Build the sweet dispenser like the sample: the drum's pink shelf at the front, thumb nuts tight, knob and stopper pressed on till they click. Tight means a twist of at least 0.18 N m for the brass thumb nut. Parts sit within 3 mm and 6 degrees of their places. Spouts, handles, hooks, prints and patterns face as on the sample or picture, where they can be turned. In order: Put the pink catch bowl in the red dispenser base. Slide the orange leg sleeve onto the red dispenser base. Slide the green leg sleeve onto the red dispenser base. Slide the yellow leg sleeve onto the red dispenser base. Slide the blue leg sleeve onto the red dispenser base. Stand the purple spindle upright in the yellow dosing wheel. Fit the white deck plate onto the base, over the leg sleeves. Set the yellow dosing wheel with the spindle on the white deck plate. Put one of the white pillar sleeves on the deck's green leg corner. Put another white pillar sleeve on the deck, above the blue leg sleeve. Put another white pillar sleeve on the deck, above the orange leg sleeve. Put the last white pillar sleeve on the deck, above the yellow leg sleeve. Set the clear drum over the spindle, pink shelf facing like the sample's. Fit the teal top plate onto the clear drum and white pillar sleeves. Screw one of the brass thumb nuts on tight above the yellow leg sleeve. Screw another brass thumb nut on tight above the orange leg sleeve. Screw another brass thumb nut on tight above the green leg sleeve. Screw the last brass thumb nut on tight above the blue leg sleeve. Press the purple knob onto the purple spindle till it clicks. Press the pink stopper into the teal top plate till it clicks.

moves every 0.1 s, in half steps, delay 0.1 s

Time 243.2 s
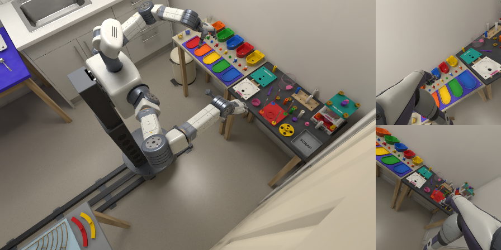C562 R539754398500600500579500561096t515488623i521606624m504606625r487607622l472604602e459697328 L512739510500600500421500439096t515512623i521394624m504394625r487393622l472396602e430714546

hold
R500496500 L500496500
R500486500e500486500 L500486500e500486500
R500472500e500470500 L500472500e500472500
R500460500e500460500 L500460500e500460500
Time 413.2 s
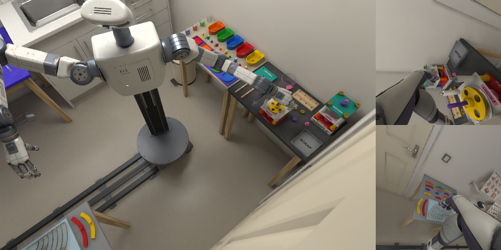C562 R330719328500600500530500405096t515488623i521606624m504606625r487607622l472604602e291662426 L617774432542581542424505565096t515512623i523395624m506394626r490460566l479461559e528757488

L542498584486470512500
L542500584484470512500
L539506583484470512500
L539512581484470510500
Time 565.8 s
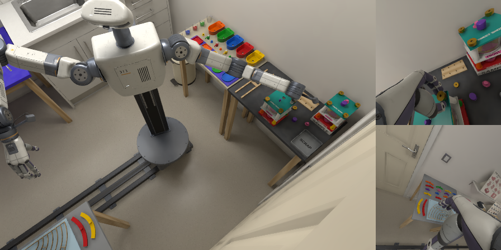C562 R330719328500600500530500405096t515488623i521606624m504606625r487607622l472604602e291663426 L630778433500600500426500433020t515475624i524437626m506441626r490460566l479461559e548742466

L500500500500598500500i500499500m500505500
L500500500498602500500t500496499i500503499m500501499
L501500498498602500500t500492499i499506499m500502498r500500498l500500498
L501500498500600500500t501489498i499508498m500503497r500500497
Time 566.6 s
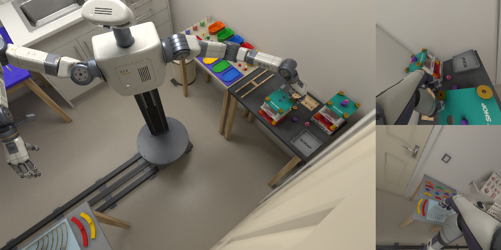C562 R330718328500600500530500405096t515488623i521606624m504606625r487607622l472604602e291663426 L631778433500600501421499561015t515470624i524436626m506443625r491460562l479461556e543738491

L497500497498586500500t502491498m500506498r500500497l500500498
L496500499500572500500l500500498
L494498500500552500500r499500497l500499498
L494498500500526502500
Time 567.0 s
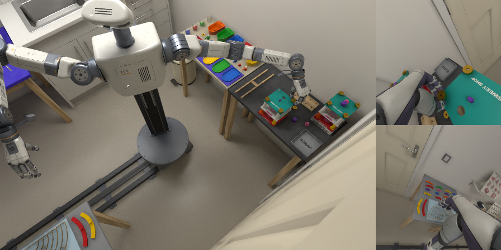C562 R331719327500600500530500405096t515488623i521606624m504606625r487607622l472604602e291663426 L631778432501600500465501594015t515470624i524437626m506444625r490460558l479460553e549733485

L494500501
Lm500504498r500499499l500499499
hold
L498498500500500500500
Lr500499499l500499499
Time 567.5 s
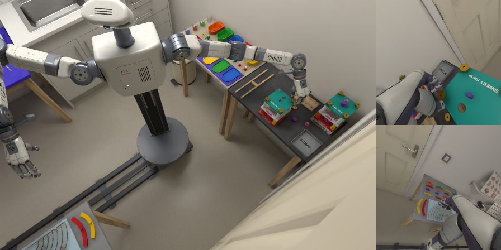C562 R330719328500600500530500405096t515488623i521606624m504606625r487607622l472604602e291663426 L631778432501600499466501594015t515470624i524437626m506444625r490459557l478459552e549732484

hold
hold
L498498500500500500500t500490497r500498499
hold
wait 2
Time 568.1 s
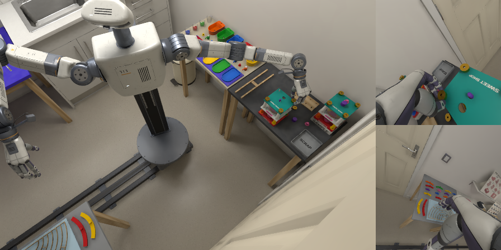C562 R330719328500600500530500405096t515488623i521606624m504606625r487607622l472604602e291663426 L632778432502600499466501594014t515470624i524437626m506444625r490457556l478458551e549732483

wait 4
Li499509498
L496498501500498502500t500495499i500504499m500502499
L492500502501490504500t500501500i500499500m500499500
L492500502500474502500t500503500i499498500m500498500
L492500500500456502500t500505500i499496500m500496500
L494500500500434502500t501508500i500493499m500487499r500502502l500501502e469540522
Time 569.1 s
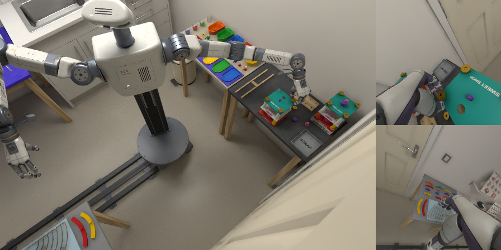C562 R330719328500600500530500405096t515488623i521606624m504606625r487607622l472604602e291663426 L631778432500600500449500586021t515473624i524434626m505441626r490457556l478458551e547735487

L496500501500416500500t500505500i500494499m501486499r500501504
L498500500500406498500t500501500i500497499m501488499r500503505l501502506e471538509
L500500500500404500500i500501500m501497500r500501506l501501503
L500502498500402500500i500501500m500502500l501502504
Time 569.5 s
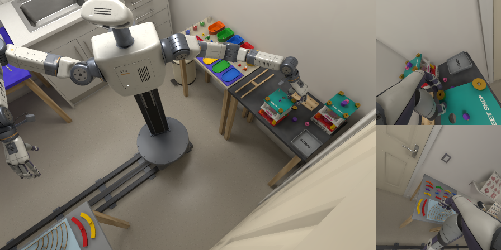C562 R330719328500600500530500405096t515488623i521606624m504606625r487607622l472604602e291662426 L630778432500600500411500545035t515477624i524428625m506427625r490460560l478460555e541742489

L500502498500398500500r500499503l501501503
L500500500500398500500r500500502
L500500500502400500500r500500502l500500502
L500500498502398500500
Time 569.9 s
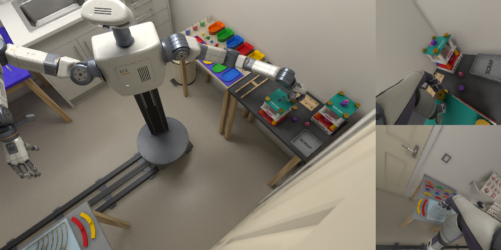C562 R330719328500600500530500405096t515488623i521606624m504606625r487607622l472604602e291662426 L630778433500600499404500472032t515477624i524429625m506429625r490460565l479461559e544745477

L500500498500398500500i500502500m500501500
L500500498500414502500t500497500i500504500m500504500
L498500499502436501500i500504500
L498500500502464501500t500497500i500504500m500504500
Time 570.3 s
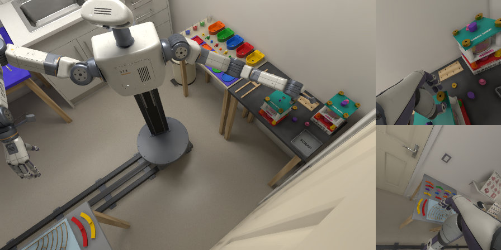C562 R330719327500600500530500405096t515488623i521606624m504606625r487607622l472604602e291662426 L630778432501600499443500418028t515475624i524432625m506432625r490460566l479461559e548742458

Lt500497500i500504500m500504500
L500500502500516500500i500504500
L500500502500538500500t500502500i500505500m500504500
L500500502500564500500i500505500e488514575
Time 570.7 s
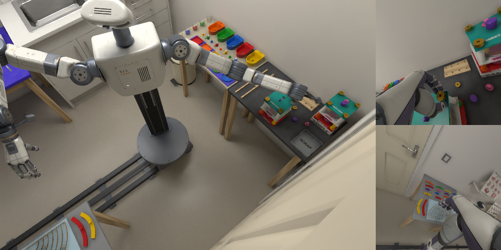C562 R330719328500600500530500405096t515488623i521606624m504606625r487607622l472604602e291662426 L630778432501600500444500417022t515473624i524437625m506436625r490460566l479461559e548743460

L500500500500586502500i500499500m500504501
L500500500499598502500i500499500m500504501
L500500500498602500500m500504500
L500500498498602499500t500497500i500504499m500501499
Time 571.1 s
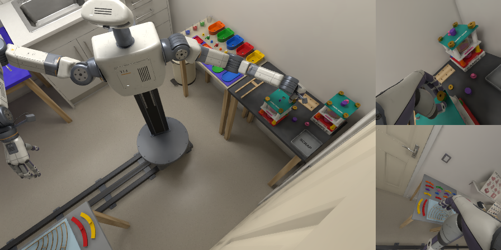C562 R330719328500600500530500405096t515488623i521606624m504606625r487607622l472604602e291663426 L630778433499600500406499467022t515475624i524436626m506440626r490460566l479461559e543744480

L500500498500602500500t501492499i499506498m500502498r500500498l500500498
L500500498500598500500t501488498i499509498m500504498r500500497l501500497
L500500498498596500500m500504498
L498500499498594500500t501493498r500500497l501499497
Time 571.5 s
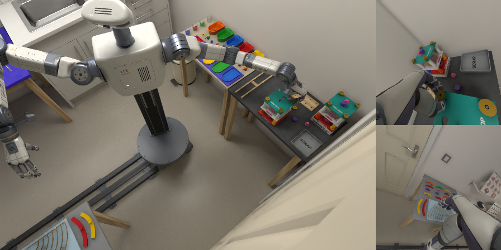C562 R330718328500600500530500405096t515488623i521606624m504606625r487607622l472604602e291663426 L631779433500600501408500540017t515471624i524437626m506441625r491460563l479461557e542741489

L498500499500592500500r500500497
L498500499500586500500l500500498
L498500499498572500500r499500497l500500498
L496500501499550502500
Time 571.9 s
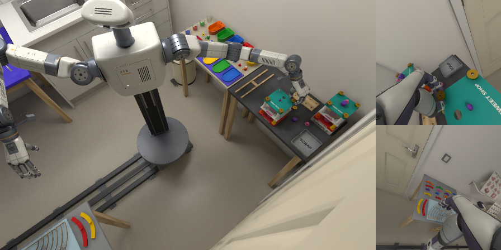C562 R330719328500600500530500405096t515488623i521606624m504606625r487607622l472604602e291663426 L631779432501600500451500587017t515471623i524437626m506441625r491460560l479460554e547735485

L496500501500524502500r500499497l500499498
hold
hold
L497500503500498502500t501494499i499507498l500499499
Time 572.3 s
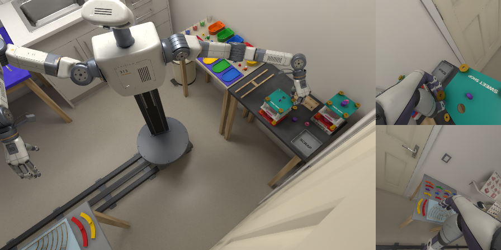C562 R330719328500600500530500405096t515488623i521606624m504606625r487607622l472604602e291663426 L631778432501600499466501594017t515471623i524437626m506441625r490459557l479460552e549733483

L497498503500492502500t500497499i499503499m500501499
L495498503500474502500t500501500i500499500m500499500l500500501
L494500501500454502500t500503500i500497500m500497500r500500501l500501501
L496500501502432501500t501505500i500495500m500496500e467540523
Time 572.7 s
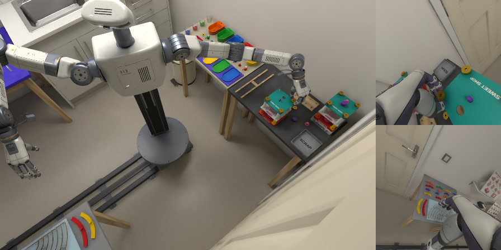C562 R330719328500600500530500405096t515488623i521606624m504606625r487607622l472604602e291663426 L631778432500600499449501586021t514472624i525435626m506438625r490459557l478459552e546736487

L499502502502416500500t501507500i499492499m500491499r500501502l501501502
L500502500500408500500t500503500i499495499m500491499r500502503l501502503
L500500500500404500500t500500501m500494500r500501506l500501505e485528491
L500500498500402500500t500499501m500499501l500500504
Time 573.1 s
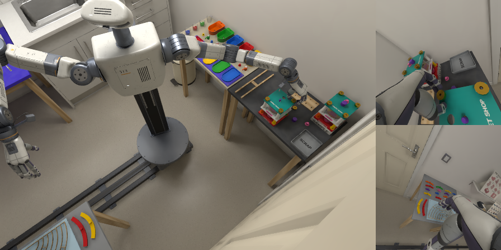C562 R330719328500600500530500405096t515488623i521606624m504606625r487607622l472604602e291663426 L630778433500600500404500528033t515477624i524429625m506428625r491461563l479461557e541743488

L500500498500398500500i500501500
L498502500500400500500r500500502l500500502
L500502500500398500500
L500500500500396502500r499500502
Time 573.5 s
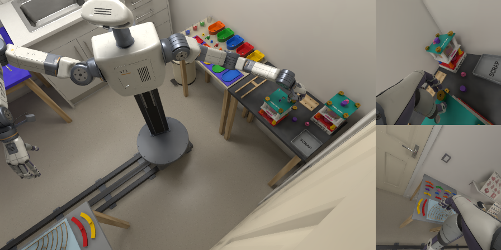C562 R330719328500600500530500405096t515488623i521606624m504606625r487607622l472604602e291663426 L630779432501600499411500454032t515477625i524430625m506429625r491460565l478461559e543746476

L500498498500398502500t500497500i500502500m500503500
L500500498502414501500t500495500i500504500m500505500
L498500499502434501500t500495500i500504500m500505500
L498500500500462502500t500495500i500504500m500505500
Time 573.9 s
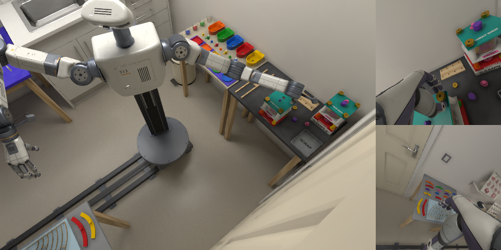C562 R330719327500600500530500405096t515488623i521606624m504606625r487607622l472604602e291663426 L630778432501600500450500413023t515473625i524434625m506434625r490460566l478461559e548743457

L499500502500488502500t500500499i500504500m500505500
L499500502500516502500t500501500i500504500m500505500
L500500502500538500500i500505500m500505500
L500502502500564500500i500499500m500506500e486514576
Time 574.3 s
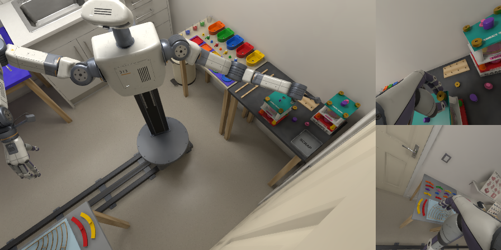C562 R330719328500600500530500405096t515488623i521606624m504606625r487607622l472604602e291663426 L630778432500600500441500419021t515474625i524437626m506439626r490460566l478461559e547744459

L500502500500586500500t500496499i500501499m500501499
L500500500500598500500t500491498i499503499m500501499r500499498l501500499
L501500498498602500500r500500497l501499497
L501500498498602500500t500493498i499505499m500502499
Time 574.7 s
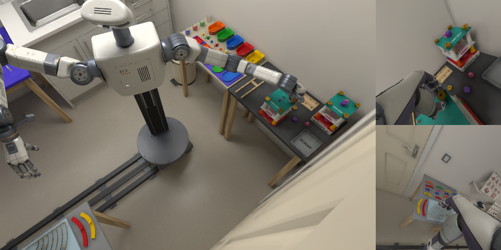C562 R330719328500600500530500405096t515488623i521606624m504606625r487607622l472604602e291662426 L630778433500600500403500476018t515471624i524436626m506440625r490460565l479461558e543745479

L501500498500602500500r500500497l501500497
L501500498500602500500t501493498i499506498m500504498r500500497l500500498
L499500496500598500500t501492498i499507498l500500498
L497500497498596500500t501491498r500500497l500499498
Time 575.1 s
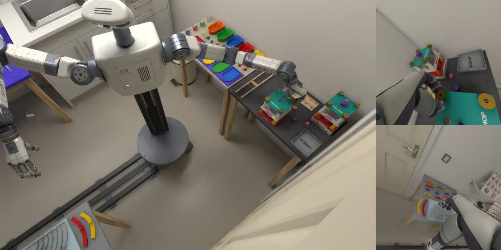C562 R330718328500600500530500405096t515488623i521606624m504606625r487607622l472604602e291662426 L631779433500600501417500556017t515470624i523436625m506440625r490460561l479460555e542742489

L498500499498596500500l501499498
L498500499498586500500m500505498r500499497l500499498
L495500497500568500500l500499498
L496500499500546502500
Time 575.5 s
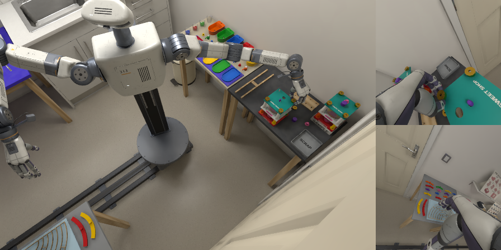C562 R330719328500600500530500405096t515488623i521606624m504606625r487607622l472604602e291662426 L631779432501600500461501592017t515470624i523437625m506441625r490460558l478459552e547735484

L496500499500522502500r500499499l500499499
hold
hold
L498498500500500500500r500499499
hold
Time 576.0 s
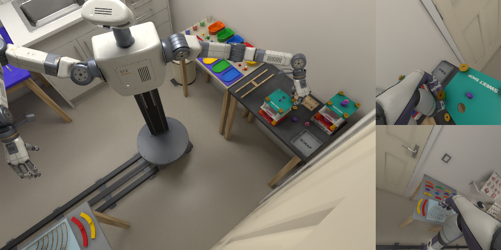C562 R330719328500600500530500405096t515488623i521606624m504606625r487607622l472604602e291662426 L631779432502600499466501594017t515470624i523437625m506441625r490458557l478458551e549734482

hold
hold
L498498500500500500500
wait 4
L496498501500496502500t500495499i500504499m500502499
L494500501500490502500t500501500i500501500m500501500
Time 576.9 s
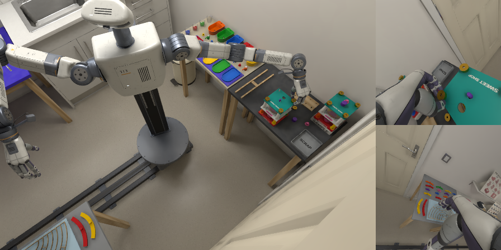C562 R330719328500600500530500405096t515488623i521606624m504606625r487607622l472604602e291662426 L631779432501600499464501593017t515471624i524436626m506440625r490458556l478458551e549734483

L494500501500474502500t500502500i500498500m500498500
L494500501500456502500t501504500i500496500m500496500
L494500501500432502500t501506500i500493500m500490500r500501502l500501501e468544518
L496500501500414500500m500490499l501503503
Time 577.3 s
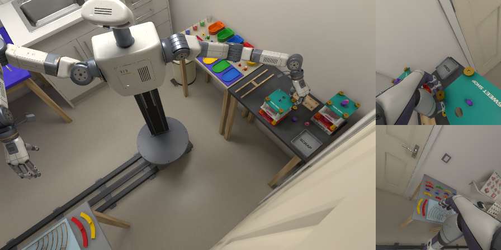C562 R330719328500600500530500405096t515488623i521606624m504606625r487607622l472604602e291662426 L630778432499600500437500578026t515475624i524432626m506435625r490458557l478458552e544739487

L500500500500404500500t500502500i500498499m500492499r500501506l500501503
L500500500502404500500m500498500r500501504l501501505e484530487
L500500498500402500500m500501501
L500502498500398500500r500500502l501501504
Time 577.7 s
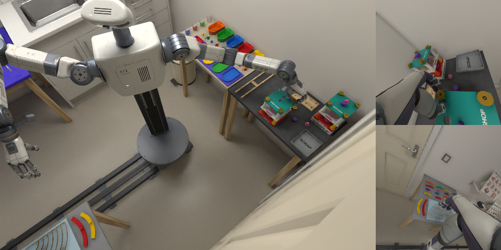C562 R330719328500600500530500405096t515488623i521606624m504606625r487607622l472604602e291662426 L630779433499600500402499518033t515477624i524430625m506428625r490460562l479460557e540746484

L500500498502398500500r500500502
L500500498502398500500i500500501r500500502
L500500498500398500500r500500502l500500501
L500502500500398500500t500497501i500502501m500504500r500500502
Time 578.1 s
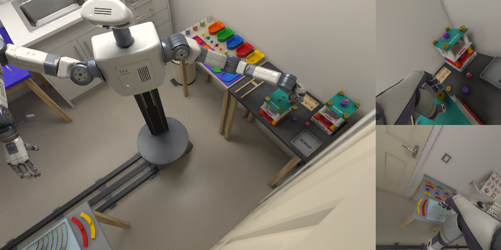C562 R330719328500600500530500405096t515488623i521606624m504606625r487607622l472604602e291662426 L630778432500600499417500445032t515477624i524430626m506429626r490460564l479461559e544747469

L500500500502414501500t500496500i500506500m500505500
L498500499502436501500t500495500i500506500m500506500
L498500499500466502500t500495500i500507500m500506500
L498500500500492502500t500501500i500506500m500506500
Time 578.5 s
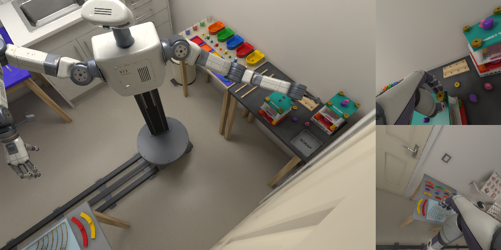C562 R330719327500600500530500405096t515488623i521606624m504606625r487607622l472604602e291662426 L630778432500600500452500412021t515473625i524436626m506436626r490460566l479461559e547743454

L500500502500518500500t500501500i500507500m500506500
L500500502500540500500i500501499m500506499e492514549
L500502500500566500500t500496499i499504498m500501499
L500502498500588500500t501491498i499506498m500501498r500500499l500500499
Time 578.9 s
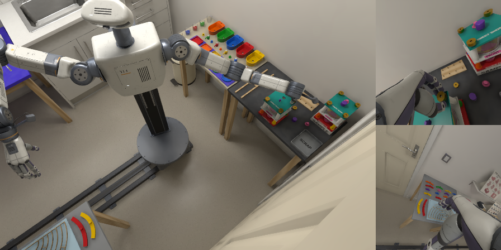C562 R330719328500600500530500405096t515488623i521606624m504606625r487607622l472604602e291663426 L630779432500600500423500436019t515473624i524438626m506441625r490460566l479461559e546746463

L500500498500600500500t501490498i499507498m500501499r500500497l500500497
L500500500500602500500i499508498m500503499l501500497
L500500500500602500500t500491498i498509498m500504499r500500497
L500500498498602500500t500490497i498510497r500500497l501499498
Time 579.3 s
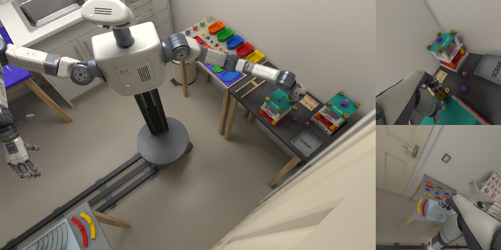C562 R330719328500600500530500405096t515488623i521606624m504606625r487607622l472604602e291663426 L630779432500600501400500506017t515471624i525437626m506440625r490460562l479461556e541747481

L500500498498600500500m500505498l500500498
L498500500500598500500t501490498r500500497l500500498
L498500500500596500500t502490498r500500497l500500498
L498500500499598502500l500499498
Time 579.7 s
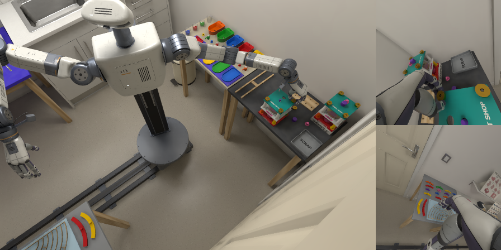C562 R330719328500600500530500405096t515488623i521606624m504606625r487607622l472604602e291663426 L631779432501600501424500565017t514471624i525438626m506440625r491460559l479460554e542742488

L498500500499584502500
L498500500498566500500r499499498l500499498
L497500503500542500500
L497500503500518502500
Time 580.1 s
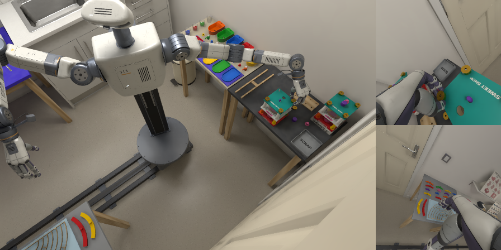C562 R330719327500600500530500405096t515488623i521606624m504606625r487607622l472604602e291663426 L631779432501600500464501593017t515471624i525438626m506441625r490459557l479459552e548735482

Lr500498499l500499499
hold
L498498500500500500500
hold
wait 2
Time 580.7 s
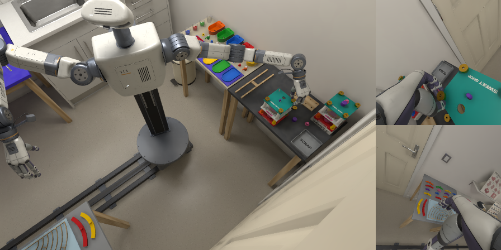C562 R330719328500600500530500405096t515488623i521606624m504606625r487607622l472604602e291663426 L631779432501600499466501594017t515471624i525438626m506441625r490458556l478458551e548735482

hold
L498498500500500500500
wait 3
L499500502500496502500t501493498i499506498m500503499
L497500503500490502500t500498500i500501500m500501500
L497500503500474502500t500502500i500498500m500498500
L497500503500456502500t500504500i500497500m500497500
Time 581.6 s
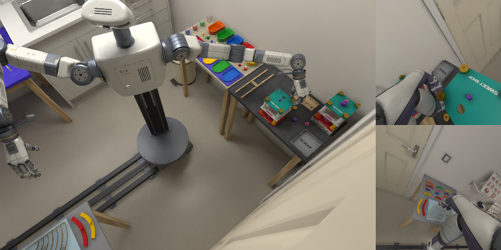C562 R330719327500600500530500405096t515488623i521606624m504606625r487607622l472604602e291663426 L631779432500600500461501592018t514472625i525437626m506440626r490458556l478458551e547736483

L499502502500434500500t501507499i500492499m500492499r500500501l500500501
L499500502502416500500t501505500i499492499m500490499r500500503l500502504
L498500500500408500500t500502500i499495499r500501503l500501503
L500500498500404500500i499499500m500497500r500502507l501502505
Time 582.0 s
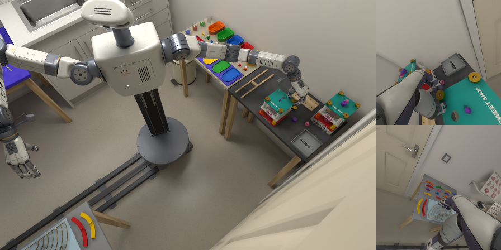C562 R330719328500600500530500405096t515488623i521606624m504606625r487607622l472604602e291663426 L630779433500600500415500553034t515478624i524429625m506429625r490458559l478460554e542742489

L500500498500402500500t500499500l500500503
L501500498500398500500r500500504l500500503
L500500500500398500500m500501500r500500502l500500502
L500500500500398500500r500500502
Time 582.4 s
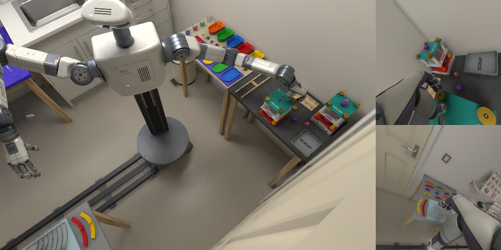C562 R330719328500600500530500405096t515488623i521606624m504606625r487607622l472604602e291662426 L630779432500600500400500491033t515477624i524429625m506429625r490459564l478460557e543745481

L500500500500396500500
L500500498502400501500t500498500i500502500m500501500l501501502
L500500498502412501500t500495500i500505500m500504500
L498500499500434502500i500505500
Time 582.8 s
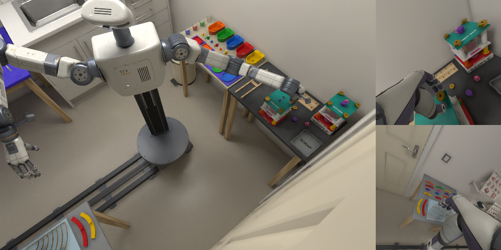C562 R330719328500600500530500405096t515488623i521606624m504606625r487607622l472604602e291662426 L630779432500600500433500426031t515476624i524430625m506430625r490460566l479461559e547743461

L498500500500462500500t500496500i500505500m500504500
L500500502500488500500t500496500i500505500m500504500
L500500502500516502500i500505500m500504500
L500500502500538502500t500501500i500501500m500504501
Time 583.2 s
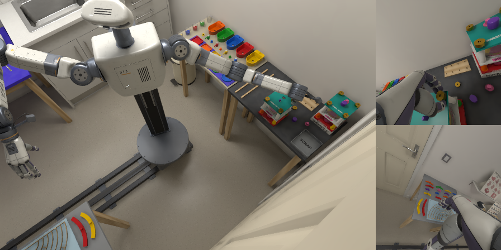C562 R330719328500600500530500405096t515488623i521606624m504606625r487607622l472604602e291663426 L630779432500600500451500413021t515472624i524436626m506435625r490460566l479461560e548742457

L500500502500564500500m500504501
L500500502500588500500t500497499i500503499m500500499
L500500500500598500500t500491498i499505499m500501498r500500499l500500498
L500500500500600500500t501486497i499507498m500502498r500500497
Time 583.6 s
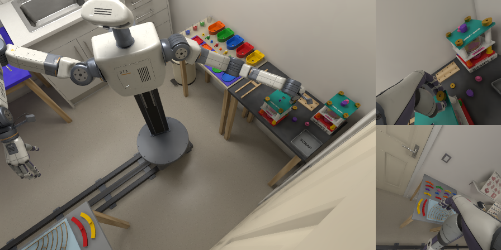C562 R330719328500600500530500405096t515488623i521606624m504606625r487607622l472604602e291663426 L630779432500600500414500450020t515473624i524437626m506438625r490460566l479461560e544745474

L500500500498602500500m500504499l501500497
L500500500498604500500t500489497i499508498r500500497
L502500500498600500500r500500497l501499497
L502500500498598500500r500500497
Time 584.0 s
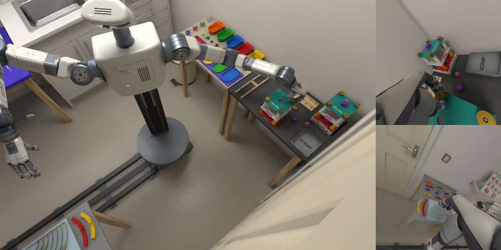C562 R330719328500600500530500405096t515488623i521606624m504606625r487607622l472604602e291663426 L630779432499600501403499523017t516470624i524436626m506438625r490460562l479461557e541743488

L500500500498596500500r500500497l500500498
L500500500498594500500i499509497r500500497l500500498
L500500500498584500500
L500500498498568500500r500499498l500499498
